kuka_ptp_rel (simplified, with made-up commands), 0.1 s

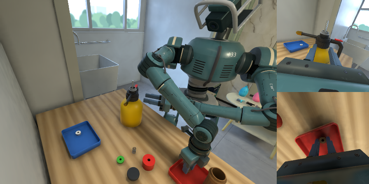R joints 92 10 -120 78 -81 62 -163, 489 -34 26, 0 0 -100, -74 67 0, 23. L joints 71 -1 -110 100 -55 -26 -55, 293 -281 178, 9 -100 0, -100 -9 0, 40. Torso joints 433. Base. Camera 851 -161 534, -83 -25 -50, -33 94 7

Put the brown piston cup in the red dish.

R: PTP_REL {A1 -0.10, A2 -0.10, A3 -0.01, A4 -0.14, A5 -0.01, A6 -0.02, A7 -0.01}
R: GRIP(17.5)
L: PTP_REL {A1 -0.02, A2 0.03, A3 0.03, A4 -0.02, A5 -0.06, A6 0.05, A7 0.06}
